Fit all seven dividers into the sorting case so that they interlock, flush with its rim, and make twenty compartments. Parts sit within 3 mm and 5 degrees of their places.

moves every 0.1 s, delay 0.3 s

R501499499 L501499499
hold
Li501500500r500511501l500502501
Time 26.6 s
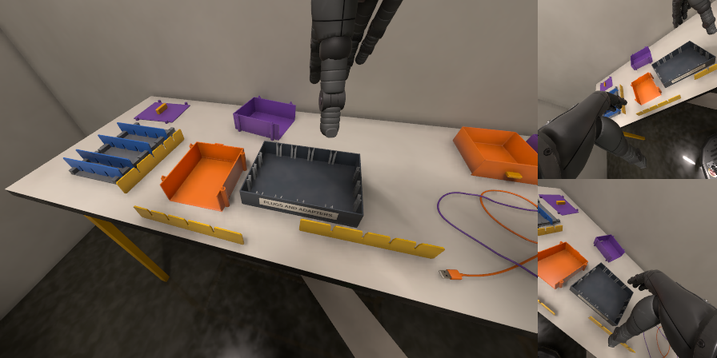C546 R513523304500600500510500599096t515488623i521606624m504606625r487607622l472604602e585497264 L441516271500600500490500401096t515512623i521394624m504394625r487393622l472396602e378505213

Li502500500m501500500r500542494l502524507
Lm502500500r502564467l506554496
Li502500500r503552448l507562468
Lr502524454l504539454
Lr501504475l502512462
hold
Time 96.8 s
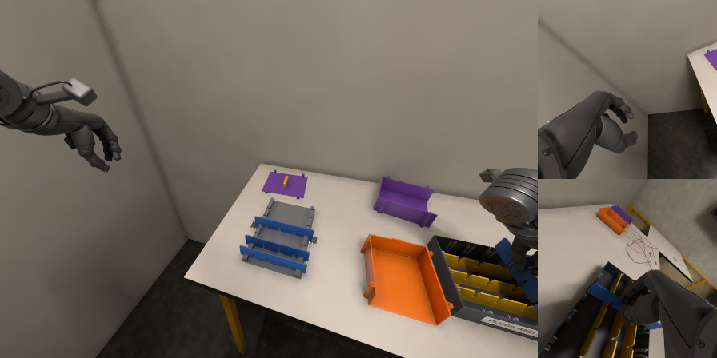C537 R633604311510599496595489470000t515540624i524551626m506552625r491540560l480538554e631546247 L411557345499599510515510402023t515472624i524435625m506435625r490460566l478461560e370556269

hold
hold
hold
R499499499
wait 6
R500500501500501500500
R499502501499502499500
R499504501
R500505500
R500506499e500499501
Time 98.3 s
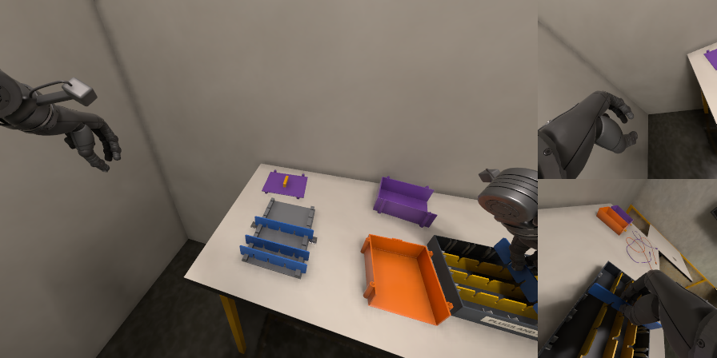C537 R633604311510599496595489469000t515540624i524551626m506552625r491540560l480538554e631546248 L411557345499599510515510402023t515472624i524435625m506435625r490460566l478461560e370556269

R500506499e500498501
R500504499
hold
hold
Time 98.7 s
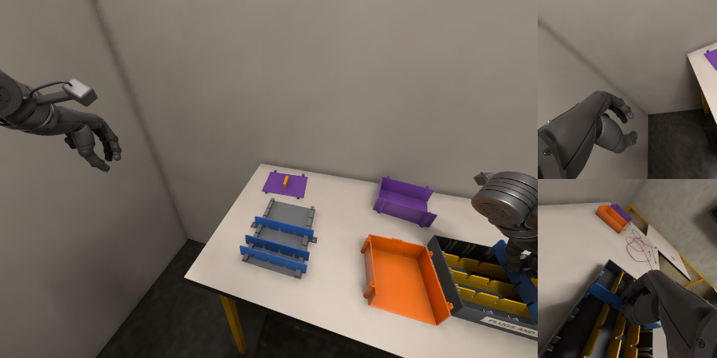C537 R633607311511599495594488468000t515540624i524551626m506552625r491540560l480538554e631546249 L411557345499599510515510402023t515472624i524435625m506435625r490460566l478461560e370556269

hold
hold
hold
R499505499
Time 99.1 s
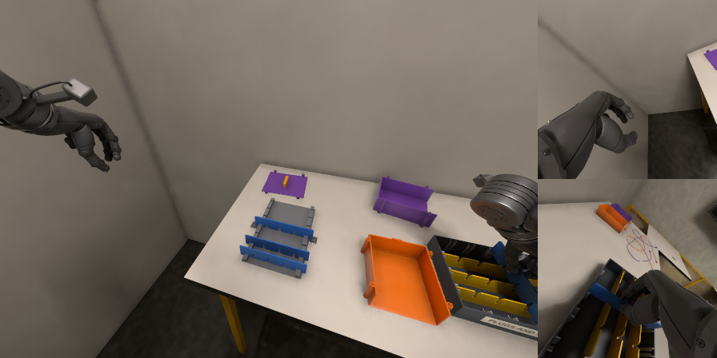C537 R633608311511599495594488468000t515540624i524551626m506552625r491540560l480538554e630545250 L411557345499599510515510402023t515472624i524435625m506435625r490460566l478461560e370556269

R499510499
R500515499
R500516499
R500517499
R499513500
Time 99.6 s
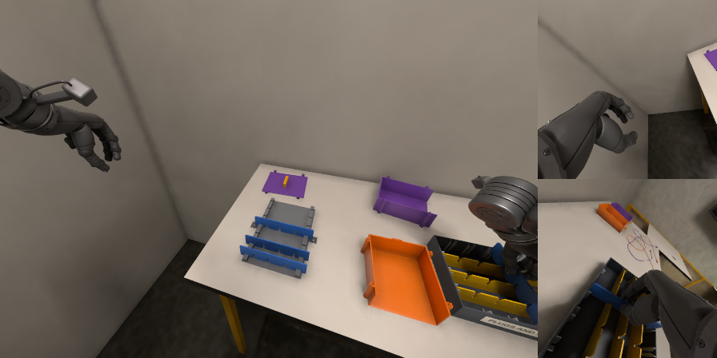C537 R633610311511599495594488469000t515540623i524552626m506552625r491540560l480538554e630546250 L411557345499599510515510402023t515472624i524435625m506435625r490460566l478461560e370556269

R499508500
hold
hold
hold
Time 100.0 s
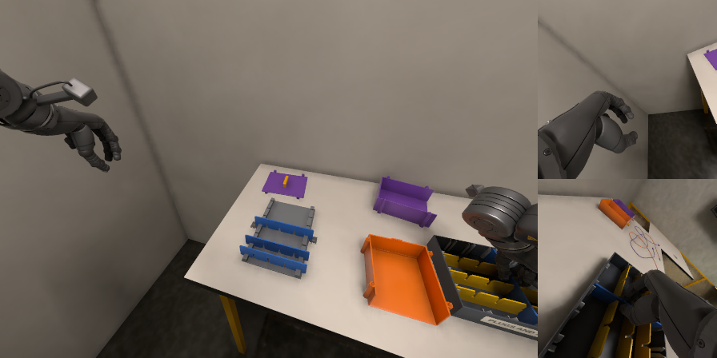C537 R633615311511599495594488468000t515540623i524552626m506552625r491540560l480538554e630548251 L411557345499599510515510402023t515472624i524435625m506435625r490460566l478461560e370556270

R500502500t503519492i497489495m499490495
R500501500t501500500i500499500m500499500
R500500500t500499500i500501500m500501500
R500497500t500499500i500502500m501501500
R500484500501500501500t500499499i499502499m500502499
R497469500501499501500t500498499i499502499m500502499
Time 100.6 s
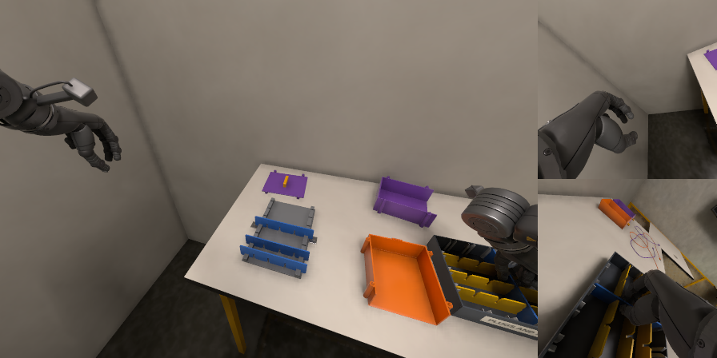C537 R633615311511599495594488468000t515539624i525553626m505553626r491540560l480538554e630548251 L411557345499599510515510402023t515472624i524435625m506435625r490460566l478461560e370556270

R486456501501495501500t500491500i500511500m500509499r500500502l500500502
R472455503501491501500t500490501i500513500m501512500r500500503l500500503
R454467507501485501500i500509500m501509500r499500504e494484508
R441485510500480501500t500497501l500500503e489484519
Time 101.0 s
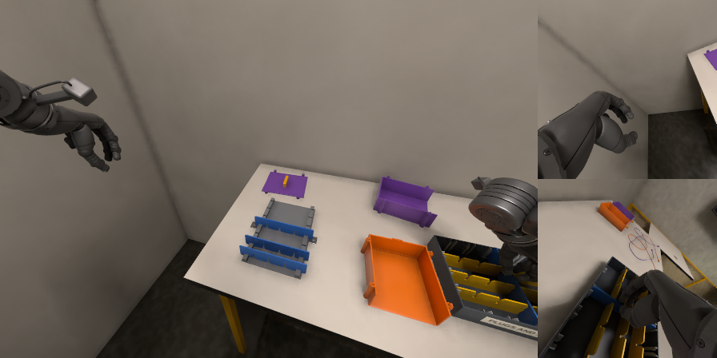C537 R631606311510599496595489471006t515536623i524557625m505557625r491540561l480538555e630545249 L411557345499599510515510402023t515472624i524435625m506435625r490460566l478461560e370556269

R434497511500478500500r500500502
R432500512500477500500i500499500r500500502e480481531
R432500511500477500500l500501501e476479533
R433499511500477501500
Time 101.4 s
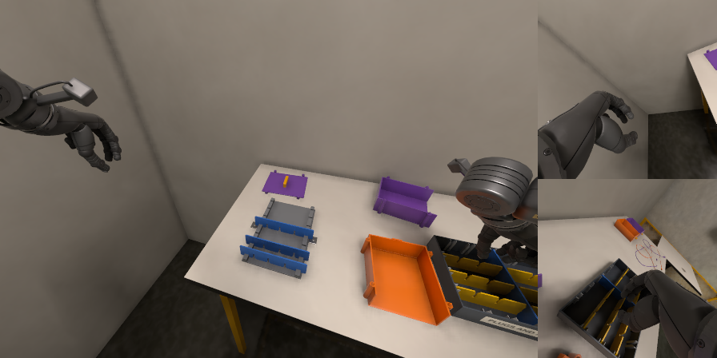C537 R610598315510600500599490495023t515528624i524566625m506566625r490540565l479538559e627540255 L411557345499599510515510402023t515472624i524435625m506435625r490460566l478461560e370556269

R434499510499478501500
R433499511500478501500e467484534
R433499511500477501500e459478533
R433499511500477501500e458482531
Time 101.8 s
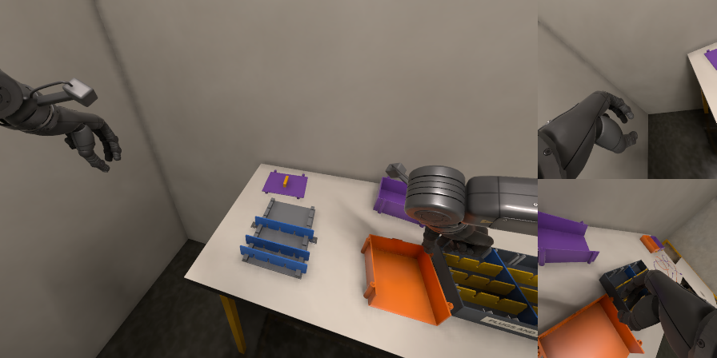C537 R584598320510600502596490526022t515528625i524565625m506566625r490540566l479539560e617533269 L411557345499599510516510402023t515472624i524435625m506435625r490460566l478461560e370556269

R433499511500477500500e459490530
R434499511500478501500e458496528
R435499511500478501500e460496524
R435499511500477501500
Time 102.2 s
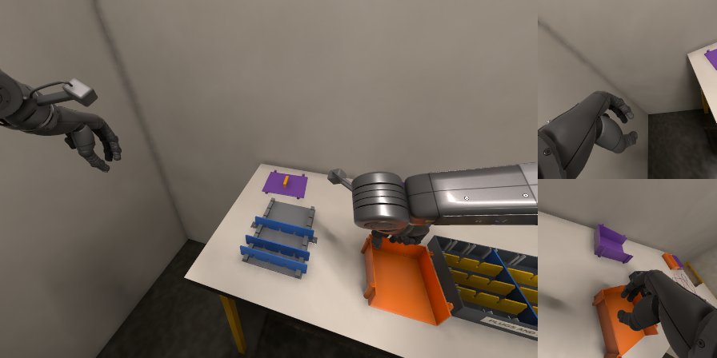C537 R556598325509600505583490554022t515528625i524565625m506566625r490540566l479539560e600527282 L411557345499599510515510402023t515472624i524435625m506435625r490460566l478461560e371556269

R434499511501477501500
R434499510501477501500
R434499511501477501500e460509517
R436501511500478500500e463511515
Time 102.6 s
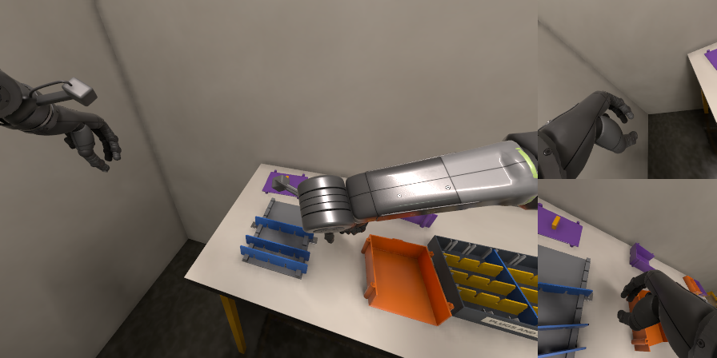C537 R533598329507600506566491575022t515528625i524565625m506566625r490540566l479539560e588525289 L411557345499599510516510402023t515472624i524435625m506435625r490460566l478461560e371556269

R447509509500481501500
R460517507500486501500
R479520504501492501500
R494518501
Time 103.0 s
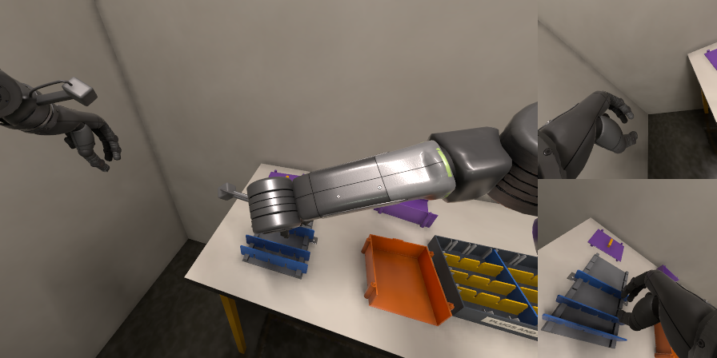C537 R505599333504600508537491592022t515528625i524565625m506566625r490540566l479539560e569529296 L411557345499600510516510402023t515472624i524435625m506435625r490460566l478461560e371556269

R501511499
hold
R501500499
hold
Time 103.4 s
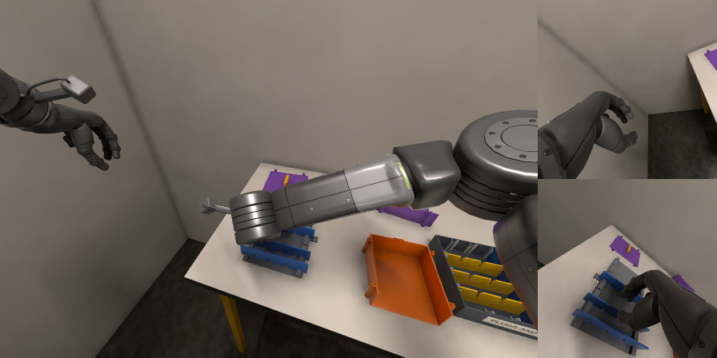C537 R499606334503600509531491595022t515528625i524565625m506566625r490540566l479539560e565533298 L411556345499599510515510402023t515472624i524435625m506435625r490460566l478461560e371556269

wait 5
R502498499
hold
hold
hold
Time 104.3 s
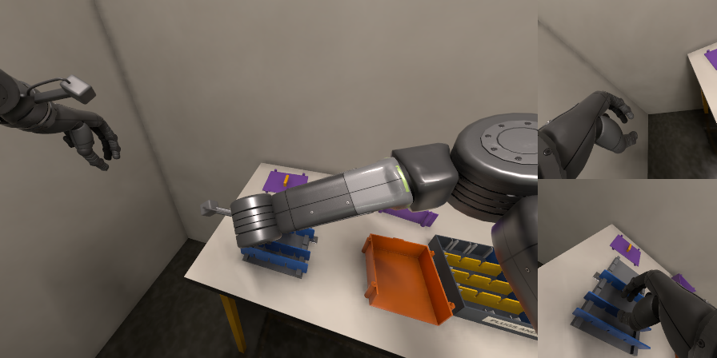C537 R499606334503600509531491595022t515528625i524565625m506566625r490540566l479539560e565533298 L411556345499599510515510402023t515472624i524435625m506435625r490460566l478461560e371556269

R501506499t500503500i500497500m500498500
R501513498t500506500i500495500m500496500
R501519498i500495500
R501518499t500505500i500495500m500496500
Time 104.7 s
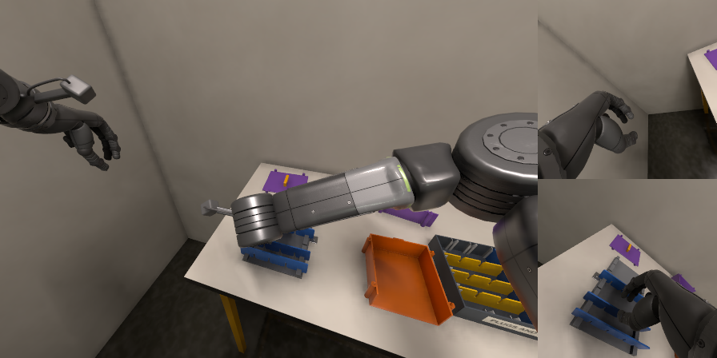C537 R499606334503600509531491595022t515528625i524565625m506566625r490540566l479539560e565533298 L411556345499599510515510402023t515472624i524435625m506435625r490460566l478461560e371556269

R501514499t500505500i500495500m500496500
R501508499t500505500i500495500m500496501
Rt500505500i500494500m500496500
R501501499t500505500i500494500m500495500
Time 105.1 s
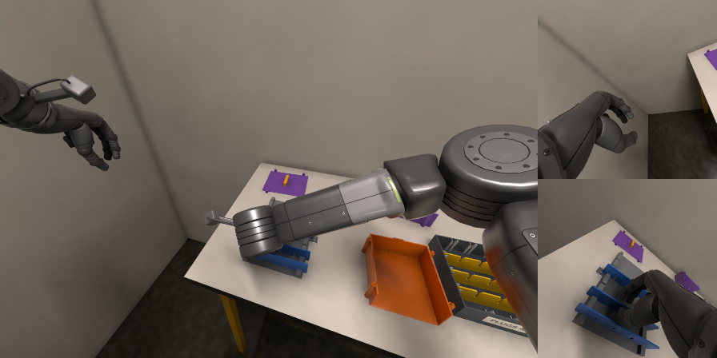C537 R499613334503600509531491595009t515535625i524558626m506561625r490540566l479539560e564538300 L411556345499600510515510402023t515472624i524435625m506435625r490460566l478461560e371556269

Rm500494500
Rt500500499i499499499m500495500
Rt500503499i499497499m500499500
Rt502519493i497490496m499495496r500500499l500500499
